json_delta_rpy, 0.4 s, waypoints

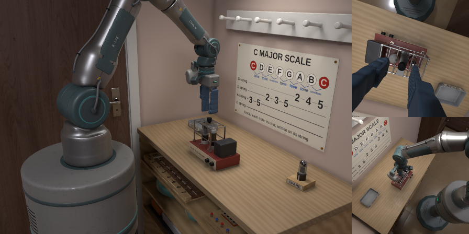R 553 44 1068, 1 0 -100, 12 99 0, 42. Base. Camera -268 -921 1483, 54 77 -34, 82 -57 -1

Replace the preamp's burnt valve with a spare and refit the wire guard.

{"arm": {"position": {"x": 4.5, "y": -6.4, "z": -17.7}, "grip": 0.38}, "base": {"forward": 0.2, "left": -0.3, "turn_left": 0.0}}
